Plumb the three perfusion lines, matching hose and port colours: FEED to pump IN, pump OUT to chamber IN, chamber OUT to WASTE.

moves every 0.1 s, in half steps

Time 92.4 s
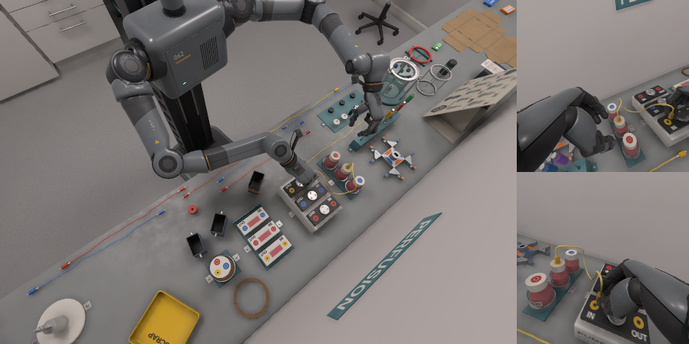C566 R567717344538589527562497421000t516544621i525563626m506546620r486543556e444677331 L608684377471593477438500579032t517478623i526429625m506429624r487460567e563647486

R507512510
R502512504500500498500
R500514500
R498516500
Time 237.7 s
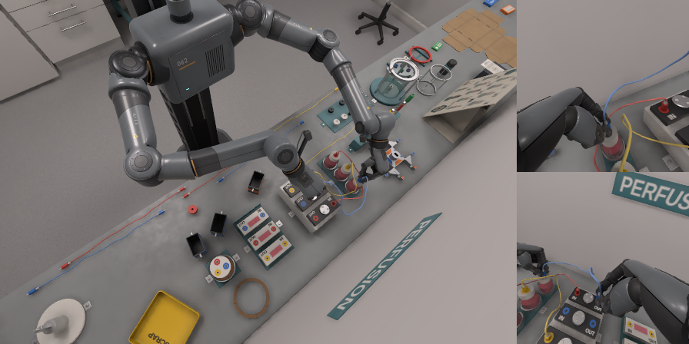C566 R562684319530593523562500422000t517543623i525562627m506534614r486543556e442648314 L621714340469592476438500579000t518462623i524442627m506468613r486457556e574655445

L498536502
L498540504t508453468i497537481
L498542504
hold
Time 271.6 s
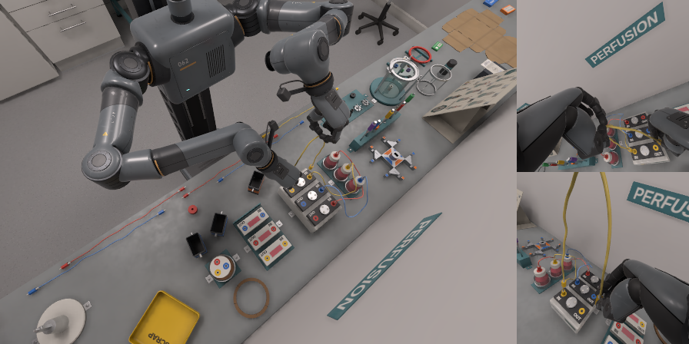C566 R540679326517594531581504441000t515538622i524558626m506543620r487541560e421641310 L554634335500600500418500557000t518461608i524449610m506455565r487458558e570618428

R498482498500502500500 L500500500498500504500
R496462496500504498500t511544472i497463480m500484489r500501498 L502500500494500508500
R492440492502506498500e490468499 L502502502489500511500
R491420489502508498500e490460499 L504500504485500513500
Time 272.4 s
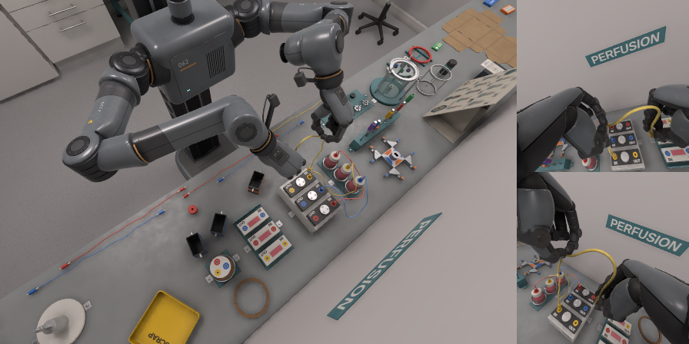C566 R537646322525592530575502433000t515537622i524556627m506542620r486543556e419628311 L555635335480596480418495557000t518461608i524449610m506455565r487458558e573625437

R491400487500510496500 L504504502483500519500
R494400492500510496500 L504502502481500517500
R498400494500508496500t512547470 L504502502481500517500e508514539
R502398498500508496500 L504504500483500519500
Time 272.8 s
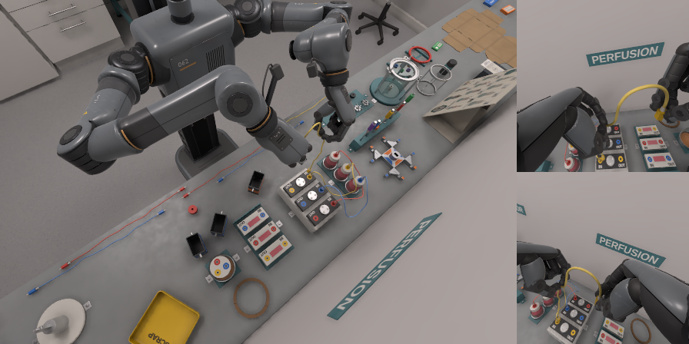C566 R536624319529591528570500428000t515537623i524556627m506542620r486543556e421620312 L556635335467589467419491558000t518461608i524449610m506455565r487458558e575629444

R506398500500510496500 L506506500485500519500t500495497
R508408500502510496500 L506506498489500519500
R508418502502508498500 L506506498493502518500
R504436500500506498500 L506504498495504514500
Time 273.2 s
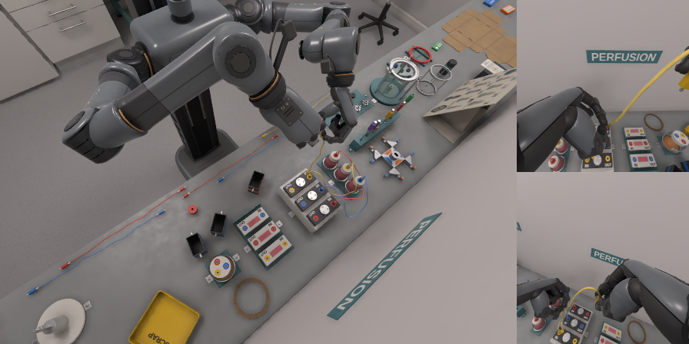C566 R538604320533590527565499424000t515537623i524556627m506541620r486543556e428611315 L557636334455581461421485560000t517462608i524449610m506455565r487458558e576633449

R502458500 L504502498496502508500
R500478500 L500502498498500504500
R498490500t512547470i497461478
Re494494502
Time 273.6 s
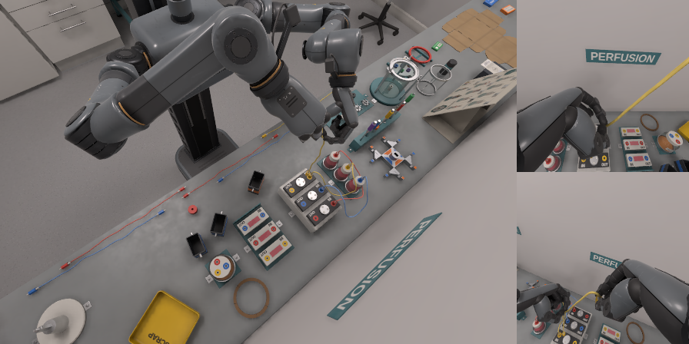C566 R538600320533590527564499423000t515537623i524556627m506541620r486543556e430609316 L557636334452579460422483561000t517462608i524450610m506455565r487458558e576634450

hold
hold
hold
hold
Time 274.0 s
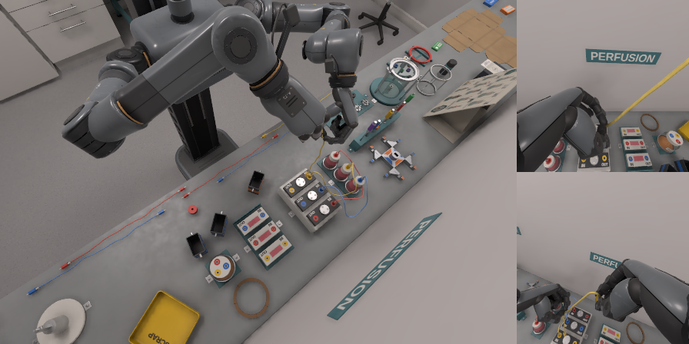C566 R538600320534590527564499423000t516537623i524556627m506541620r486543556e429608316 L557636334453579460422483560000t517462608i524450610m506455565r487458558e576634450

Li500504497
Lt500503500i501495499m500501503r500501503
Lt500514500i502483500m500500506r500502506
Lt499520501i502477500m500500506r500501508
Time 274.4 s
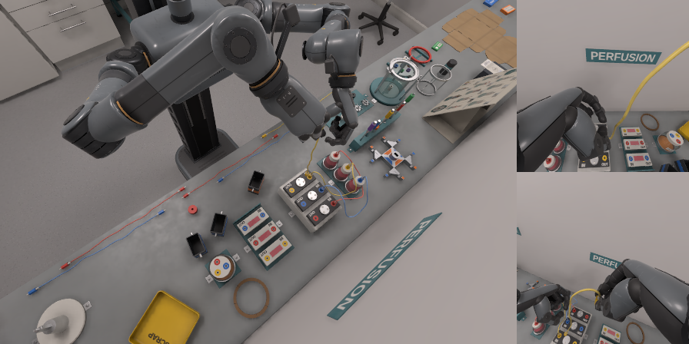C566 R538600320534590527564499423000t516537623i524556627m506541620r486543556e429608316 L557636334453579461422483560005t517469608i525440609m506456569r487460562e576634450

Lt500518501i502481500m500500506
Lm500501505r500500503
Lt500504499
Lt500501499
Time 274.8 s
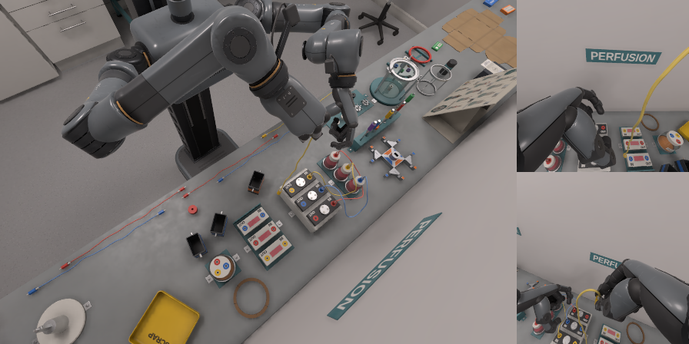C566 R538600320534590527564499423000t516537623i524556627m506541620r486543556e429608316 L557636334453579461422483560025t517482608i527425609m506456575r487460566e576634450

L500498502
L502498502
L508496506
Rt513547470i497460477 L523490519
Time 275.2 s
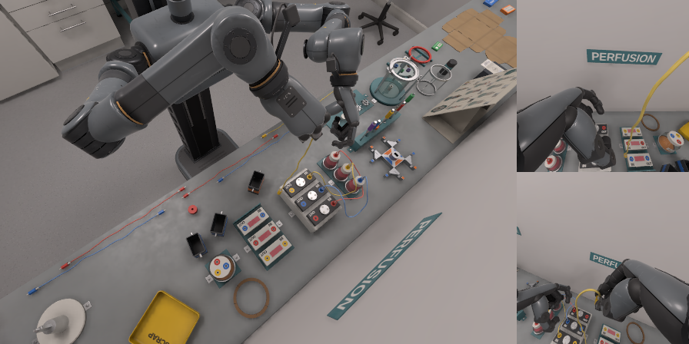C566 R538600319534590527564499423000t516537623i524556627m506541620r486543556e429608316 L558635335453579461422483560025t517482608i527425609m506456575r487460567e576634451

L538484534
R502500502 L551478547
L555476549
Rt511546471m500490493 L544482537
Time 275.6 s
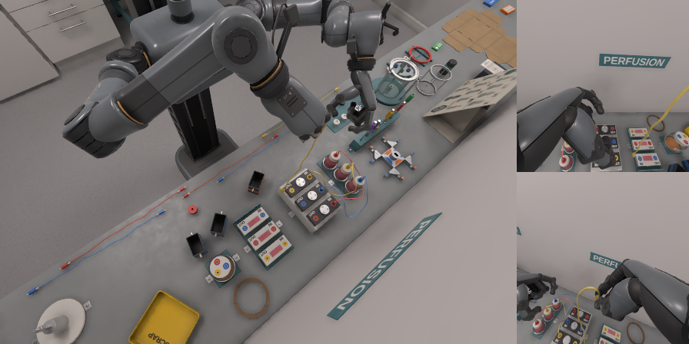C566 R539600320534590527564499423000t518538623i524558627m506533615r486543556e429608316 L569631345453579460422484560025t517482608i527425609m506456575r487460567e576632460

L525488522
L510494507
R496500498i497457476m500496496
hold
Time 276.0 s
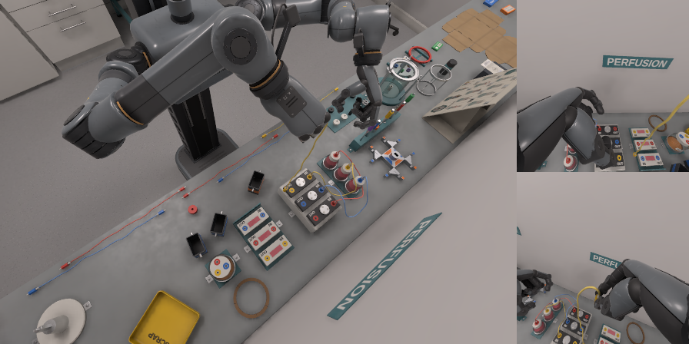C566 R538600319534590527564499423000t518539623i524559627m506531614r486543556e429608316 L571630346453579460422484561025t517482608i527425609m506456575r487460567e575631462

hold
Rt510544472
hold
Lt500501501i500498503m500500501
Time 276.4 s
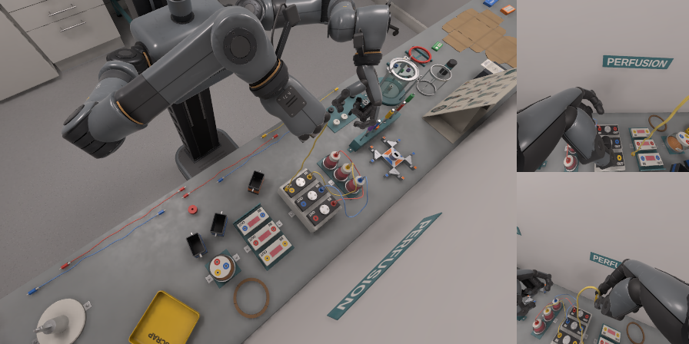C566 R538600320534590527564499423000t518539623i524559627m506531614r486543556e429608316 L571630346453579460422484561025t517482608i527425609m506456575r487460567e575631462

Lt500506509i501490511m500497515
Lt500517514i502479515m500481537
Lt500525512i502474510m500450546
R502500502 L500500502t500523506i501483504m500442533
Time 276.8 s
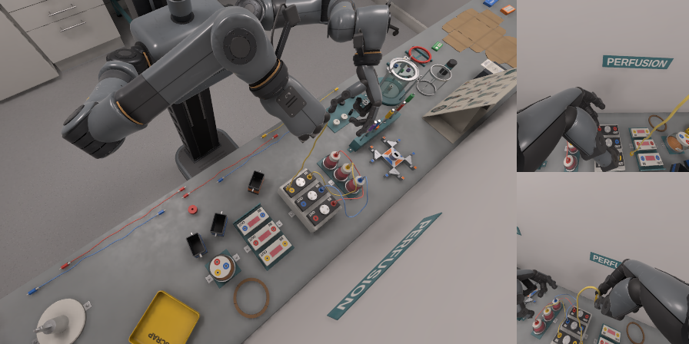C566 R538600320534590527564499423000t518539623i524559627m506531614r486543556e429608316 L571630346453579460422484561073t517503622i529400624m506427620r487460567e575631462

Lm500455513
R500498500 Lt500507499i500496499m500478500
Rt511544472 Lm500492499
Rt511543473i497456475
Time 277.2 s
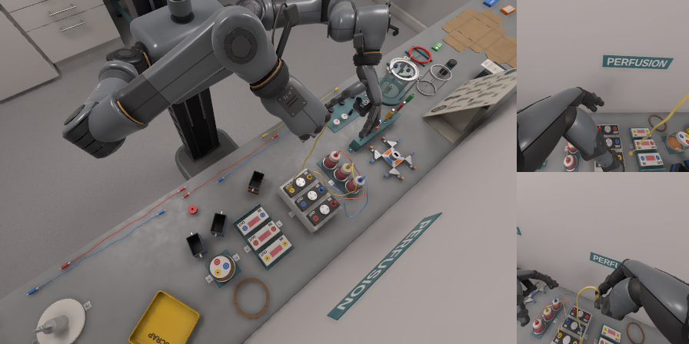C566 R538600320534590527564499423000t518539623i524559627m506531614r486543556e429608316 L571630346453579460422484561096t517513622i529394623m506393624r487460567e575631462

R498500500 Li500499500m500499500
hold
L500500500t500492502i499505502m500502500
L498506500500502498500t500487502i499512502m500508500
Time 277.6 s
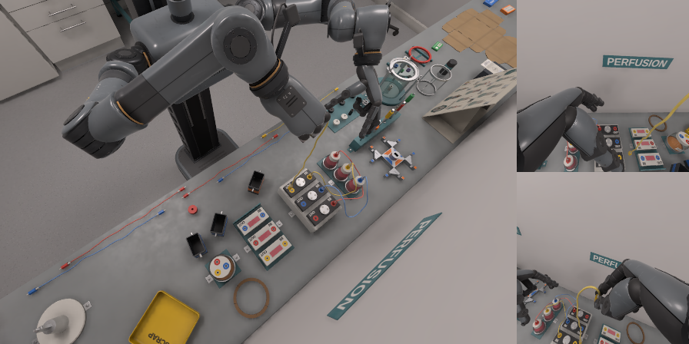C566 R538600320534590527564499423000t518539623i524559627m506531614r486543556e429608316 L571630346453579461422484561096t517509623i529396624m506394624r487460567e575631462

Rt509543473 L496512500502502498500t500483501i499511501m500513500
L496524502502502496500t500487500i499511500m500513500
L492538502502504494500t500489499i499509499m500512500
R500500500 L490548501502506494500t500488500i499511500m500512500
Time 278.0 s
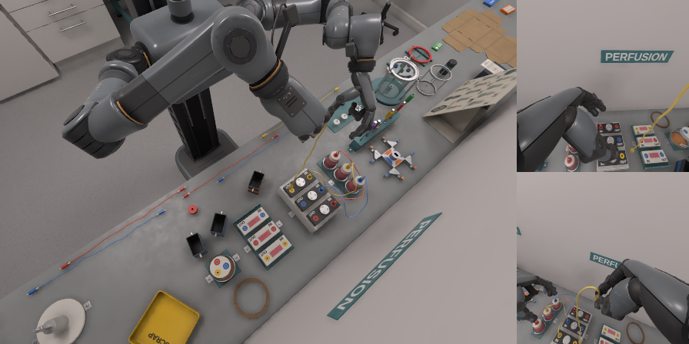C566 R538600320534590527564499423000t518539623i524559627m506531614r486543556e429608316 L570637347454581463423485562065t517492623i527411625m506410624r487460567e575633464

L490556501502506492500t500485500i499511500m500512500
L488558503502506492500t500487500i499512500m500512500
L488558503502506492500t500496500i499512500m500512500
L490560501502506492500t500499500i500505500m500506500e497508510
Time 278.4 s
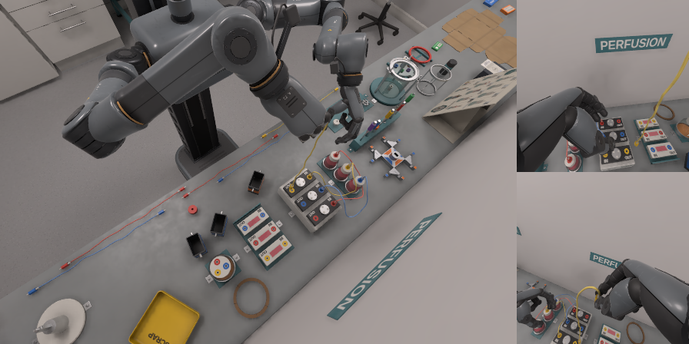C566 R538600320534590527564499423000t518539623i524559627m506531614r486543556e429608316 L568650347458584467425489566038t517480623i526426625m506425624r487460567e575636466

L490562499502506492500t500499500i500505500m500505500
L492562498503506490500m500503500
L494560494505506490500t500499500m500501500
L494560492504506492500t501485497i499508498m500507498r500500498
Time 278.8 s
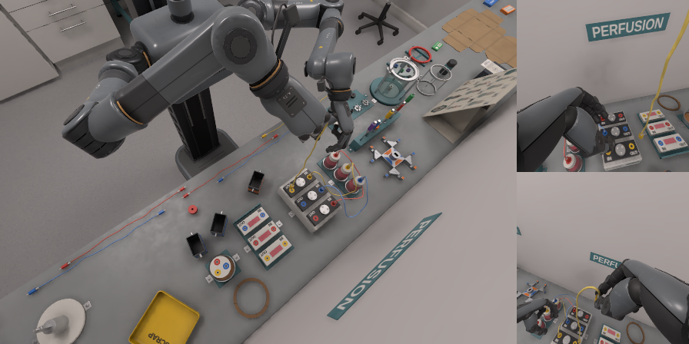C566 R538600320534590527564499423000t518539623i524559627m506531614r486543556e429608316 L567663346463588471428492569034t517479623i526429625m506428624r487460566e575640467

L494560492502506492500t500499500i500501500m500501500r500500501
L496560494502506492500t501489498i500506499m500506499r500500499
L496560494502506492500t499506501i500496501m500498501r500500501
L494560494502504492500m500498501
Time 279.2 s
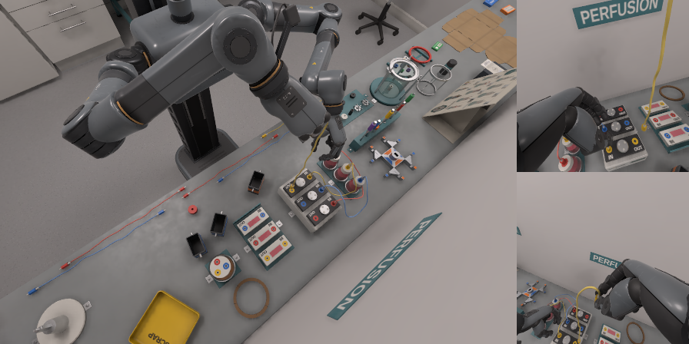C566 R538600320534590527564499423000t518539623i524559627m506531614r486543556e429608316 L566677345467591474431495572025t517473623i525432624m506431624r487460566e575645466

Rt510542474i497455474 L494558494503504490500
L490558497503506490500
L486556503502506492500
L481554511502506492500e498514508
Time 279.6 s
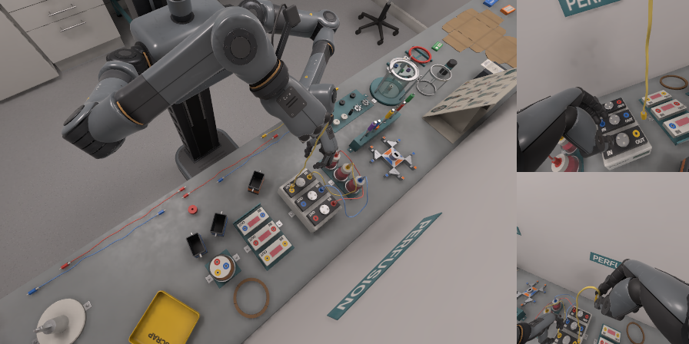C566 R538600319534590527564499423000t518539623i524559627m506531614r486543556e429608316 L564690345472593478433498575032t516477623i526429625m506429625r487460567e574651465

L479552515502506492500
L479546519502504494500
L477540519502504496500
L483528515502502496500
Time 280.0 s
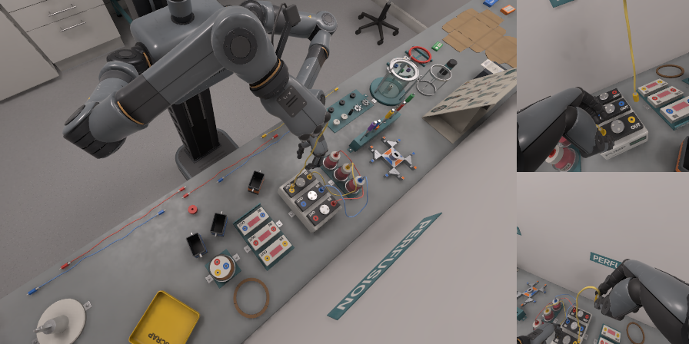C566 R538600320534590527564499423000t518539623i524559627m506531614r486543556e430608317 L559700349476595480436499577032t516477623i526429625m506429625r487460567e573654467

L489518509
L496508504
L498504502500502500500
L500500500
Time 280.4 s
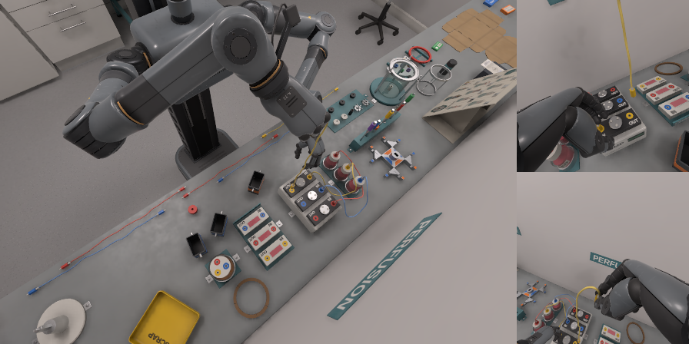C566 R538600320534590527564499423000t518539623i524559627m506531614r486543556e430608317 L558702350476595481436500577032t516477623i526429625m506429625r487460567e573655468

hold
hold
hold
Rt509542475 L499500490500502500500
L497500476498508502500
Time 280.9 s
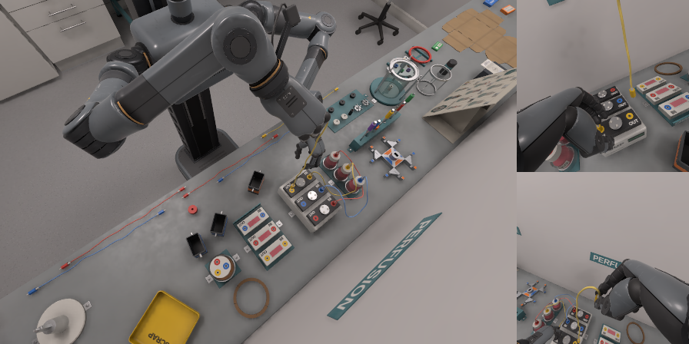C566 R538600320534590527564499423000t518539623i524559627m506531613r486543556e429608317 L558702349476595481437500578032t516477623i526429625m506429625r487460567e573656467

L497500458496516506500
L496502440494522508500
L494502432493524510500
L492500431493524510500
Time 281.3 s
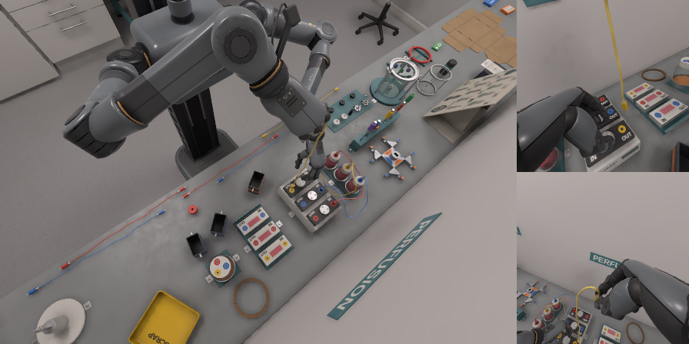C566 R538600320534590527564499423000t518539623i524559627m506531613r486543556e429608317 L557702337468593482449500586032t516477623i526429625m506429625r487460567e574658458

L488498441494520506500
L483496457494514504500
L477496475
L477498487
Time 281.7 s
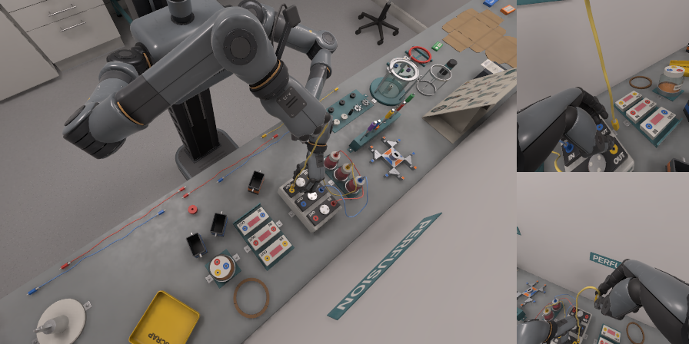C566 R538600319534590527564499423000t518539623i524559627m506531613r486543556e429608317 L553701327462591482459501591032t516477623i526429625m506429625r487460567e573660448

L482498493e499498490
L490498495
L494498498
hold
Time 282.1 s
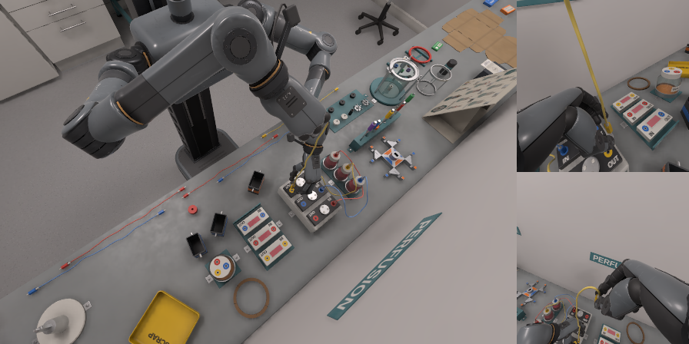C566 R538600319534590527564499423000t518539623i524559627m506531613r486543556e429608316 L550701325463591482459501591032t516477623i526429625m506429625r487460567e573660447

hold
L500500500
Lt500497500i500503500m500503500
L498500498t500495500i499505500m500505500
L496500500498502500500i499505500m500505500
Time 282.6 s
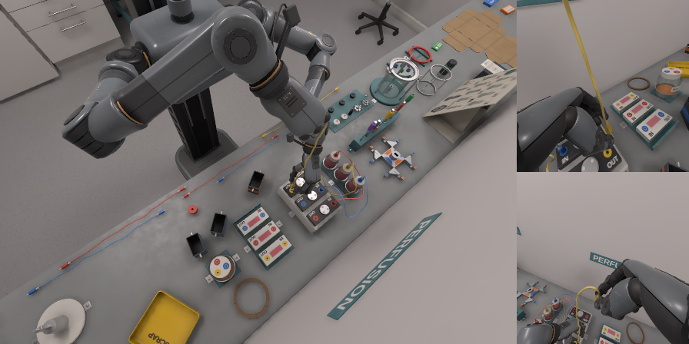C566 R538600320534590527564499423000t518539623i524559627m506531613r486543556e429608316 L550701325462591482459502591025t517474623i525432625m506433625r487460567e573660447

L498500500t500496500i499506500m500505500
Li499506500m500505500
Lt500497501i499506500m500505500
Lt500497501i499506500m500506500
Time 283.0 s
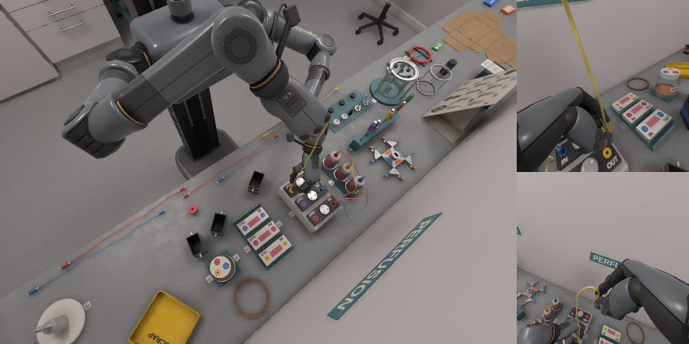C566 R538600320534590527564499423000t518539623i524559627m506531613r486543556e429608316 L550701325462591481460502592016t517471624i525439625m506439625r487460567e573660447

Lt500496500i499506500m500506500
Lt500494500i499506500m500506500
Lt500494500i499506500m500506500
Lt500499499i500502499m500506499
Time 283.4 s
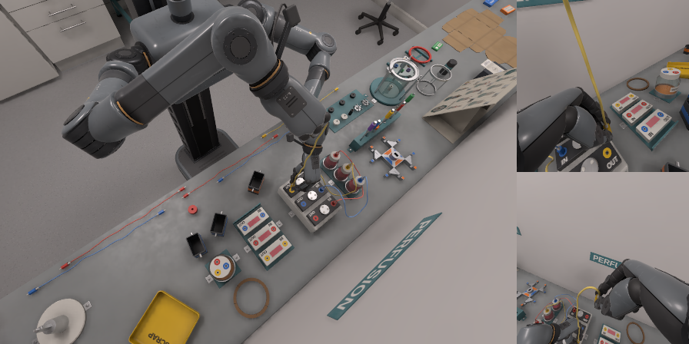C566 R538600320534590527564499423000t518539623i524559627m506531613r486543556e429608316 L550701325462591481460502592007t516468625i524443626m506446625r487460567e573660447

Lt503480492i499512495m500508495r500500499
Lt506462480i498521489m500515489r500500497
Lt509451468i498528484m500519485
Lt510456472i497531483m500514490r500500497
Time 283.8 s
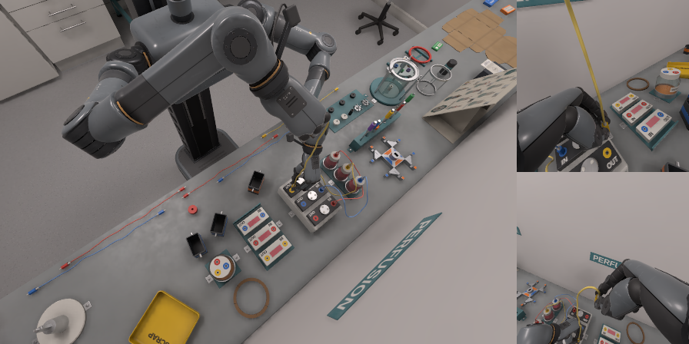C566 R538600320534590527564499423000t518539623i524559627m506531613r486543556e429608316 L550701325462591481460502592000t514461621i524442626m506454619r487460564e573660447

Lt510458473i497533482r500500497
Lm500514491r500500497
Lt511458473i497534482m500515491r500500497
Rt508542474 Li497535482r500500497
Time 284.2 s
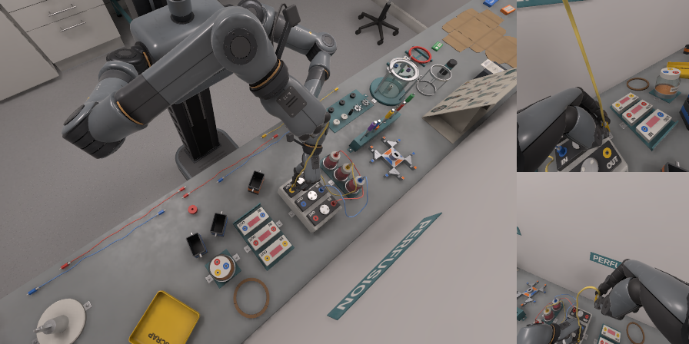C566 R538600320534590527564499423000t518539623i524559627m506531613r486543556e429608316 L550701325462591481460502592000t514461621i524442626m506455620r487460560e573660447

R498500500 L500498500
R494508498 L502492502500498500500t511456473i497536481m500515490r500499498
R490518493 L504484504500496500500
R481534485500502500500 L506470508500492500500
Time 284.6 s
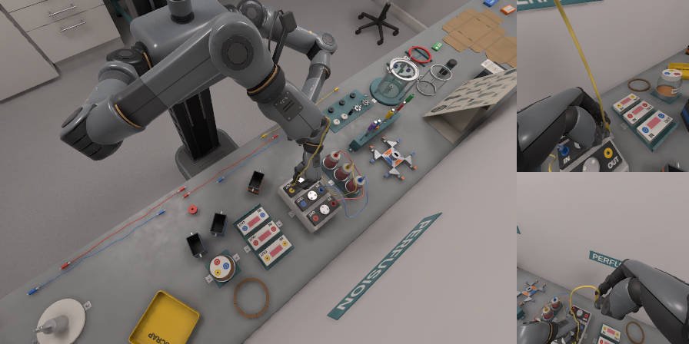C566 R537603318534590527564499423000t517539623i524559627m506531613r486543556e428609316 L550699326463591480458502591000t514461622i524443626m506455620r487459558e573660447

R471550478 L507458510500488500500t512455471i497537480m500516489r500499499
R462562474500500502500 L509448511502486498500
R458570469498500502500 L509440513502486498500
R456576467498502502500 L513438515500484500500
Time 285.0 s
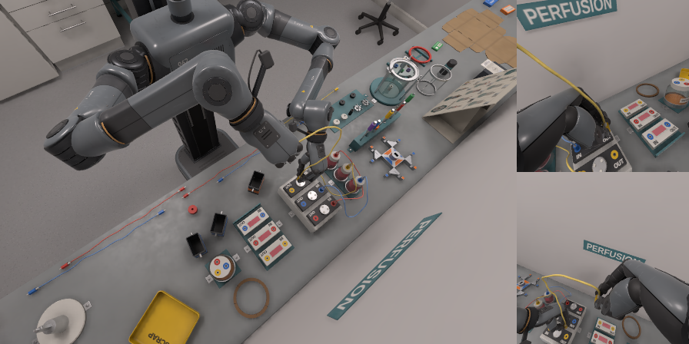C566 R528618312533591526563498423000t517539623i524558627m506531613r486543556e417616313 L553687328466591477448502586000t515461622i524443627m506456620r487458557e574655450

R456576469e436526500 L513442515500484500500
R458574471500500504500e434518506 L511456515500486500500
R458574469500500504500e439518508 L507476510500488500500t512454471i497538480m500516489r500499499
R458576469500502504500 L506506508500492500500
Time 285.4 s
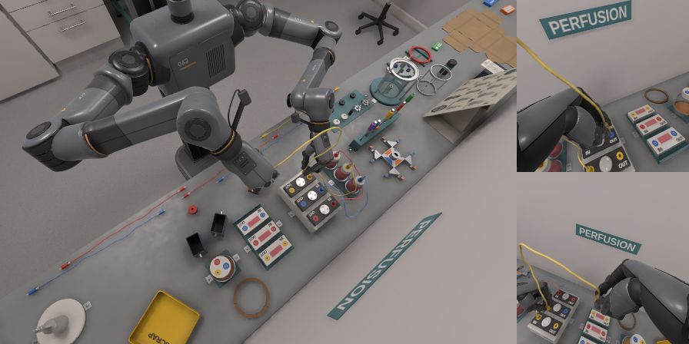C566 R518635306532591525563499422000t517539623i524558627m506531613r486543556e402621314 L555679331468591473440502580000t515462623i524443627m506457620r486457557e575652452

R458576469 L504530504500496500500
R458576467498500502500 L502552502t513452469i497538479m500516488
R458576469498500502500 L500564500e496520504
R462576474500502502500 L500568500e494524504
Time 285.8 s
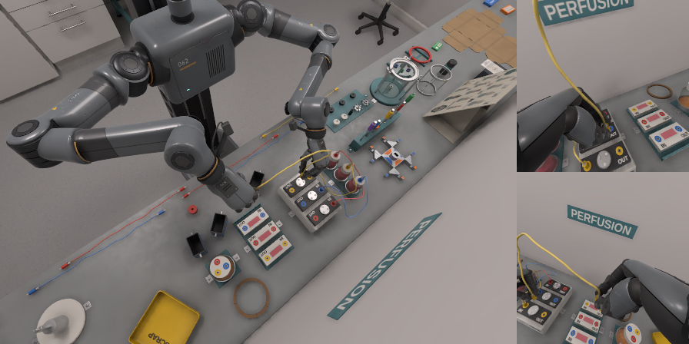C566 R509652299531592524562500422000t517539623i524558627m506531613r486543556e390625318 L556691331468591473439502579000t515463623i524444627m506457620r486457556e574656453

R467578476500502502500 L500566502
R477584481 L498564502
R487588489498500502500 L500562502
R494584496 L502556502
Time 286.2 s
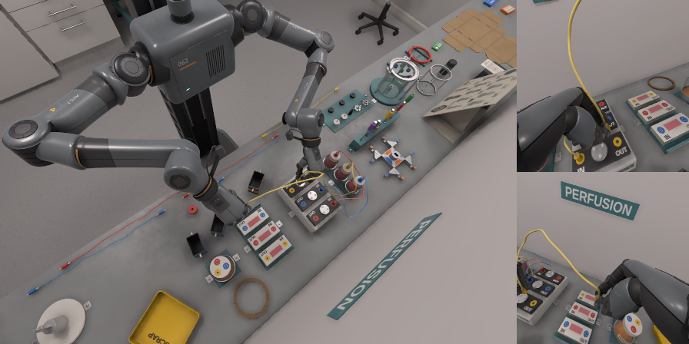C566 R504670295530593523562500421000t517539623i524558627m506531613r486543556e384629320 L555705332468591473439502579000t515463623i524444627m506457620r486457556e572663454

R498578498 L500546500
R500564500 L500534500
R500548500 L498526500
R500530500 L500518500
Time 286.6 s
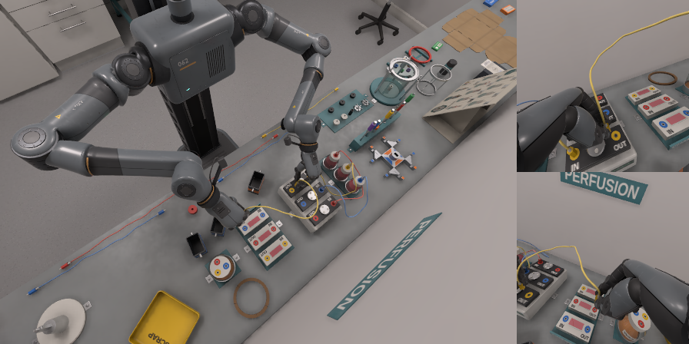C566 R504683295530593523562500421000t517539623i524558627m506531613r486543556e384634319 L555712331468591473439502579000t515463623i524444627m506457620r486457556e570667454

R500518500 L500510500
hold
R500502500
Li497539478
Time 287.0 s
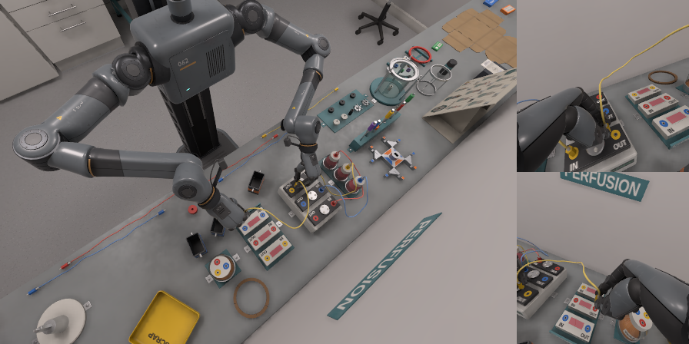C566 R504685295530593523562500421000t517539623i524558627m506531613r486543556e384635319 L555713331468591473439502579000t515463623i524444627m506457620r486457556e570668454

hold
hold
hold
hold
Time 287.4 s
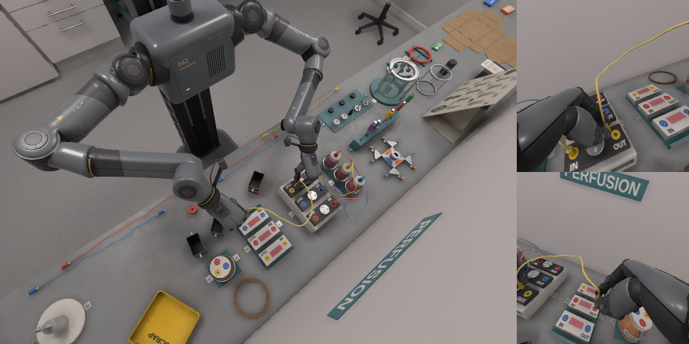C566 R504685295530593523561500421000t517539623i524558627m506531613r486543556e384635319 L555713331468591473439502579000t515463623i524444627m506457620r486457556e570668454

hold
hold
hold
L494504496502500498500
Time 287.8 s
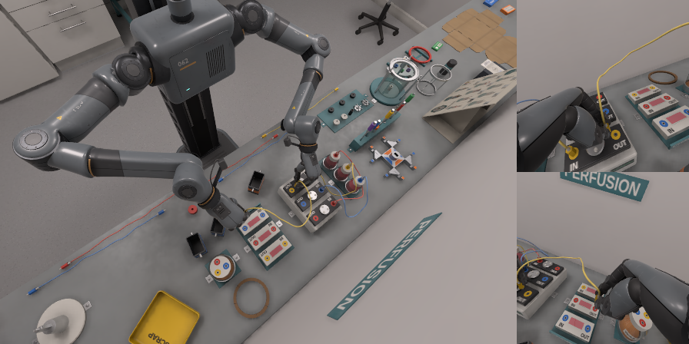C566 R504685295530593523561500421000t517539623i524558627m506531613r486543556e384635319 L555713331469591473438502579000t515463623i524444627m506457620r486457556e570668454

L490508491504500498500
L487512489506500498500
L487512489506500498500
L490512493t514452469e501500486
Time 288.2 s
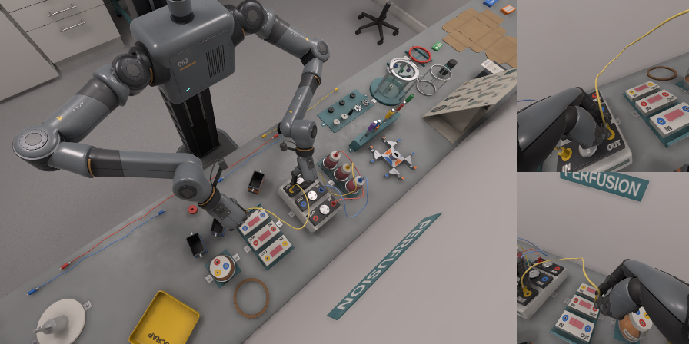C566 R504685295530593523561500421000t517539623i524558627m506531613r486543556e384635319 L553716329470592477439499579000t515463623i524444627m506457620r486457556e569669450

Re502494500 L496512498
L500510500
L500512502
L500516504
